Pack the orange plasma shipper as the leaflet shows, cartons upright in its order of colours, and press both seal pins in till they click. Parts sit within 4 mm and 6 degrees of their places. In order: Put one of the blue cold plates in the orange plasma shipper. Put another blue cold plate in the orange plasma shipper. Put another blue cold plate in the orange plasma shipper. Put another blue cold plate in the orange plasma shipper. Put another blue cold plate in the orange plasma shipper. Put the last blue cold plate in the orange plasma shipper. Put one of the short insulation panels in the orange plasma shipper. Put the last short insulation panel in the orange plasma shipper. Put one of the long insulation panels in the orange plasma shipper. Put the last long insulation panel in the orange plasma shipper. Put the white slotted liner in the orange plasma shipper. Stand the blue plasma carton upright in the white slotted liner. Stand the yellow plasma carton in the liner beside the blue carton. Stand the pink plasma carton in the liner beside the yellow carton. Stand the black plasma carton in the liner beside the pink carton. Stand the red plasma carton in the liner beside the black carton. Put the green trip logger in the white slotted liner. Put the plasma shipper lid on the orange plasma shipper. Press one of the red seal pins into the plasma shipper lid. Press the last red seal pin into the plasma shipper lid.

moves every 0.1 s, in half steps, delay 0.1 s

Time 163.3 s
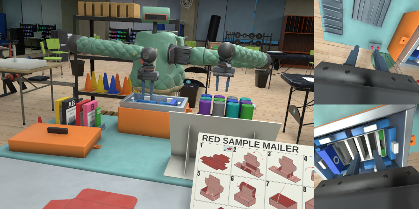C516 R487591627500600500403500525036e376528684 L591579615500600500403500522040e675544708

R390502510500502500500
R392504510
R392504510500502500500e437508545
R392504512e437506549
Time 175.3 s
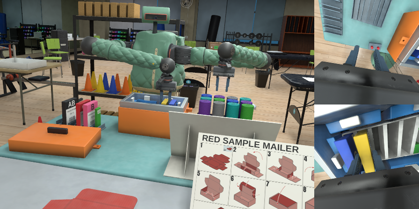C516 R516604626500600500402500522033e399529674 L591579615500600500403500522040e675544708

R484440502
R464424501500500500503
R436434501e462470517
R410458498500502500500
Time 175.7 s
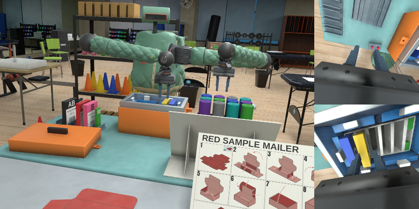C516 R512593626500600500402500522036e396524676 L591579615500600500403500522040e675544708

R398480498500504500500
R396496498500504500500
R394502496e433506531
R398506498500502502500
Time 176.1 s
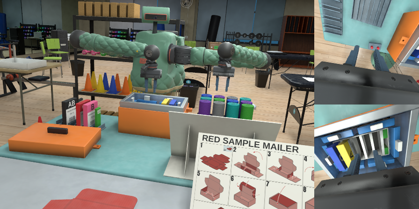C516 R488588625501600499403501524036e374521686 L591579615500600500403500522040e675544708

R394508498500504502500
R394512498502504500500
R394512496e439518537
R398514498500502500500e445514537
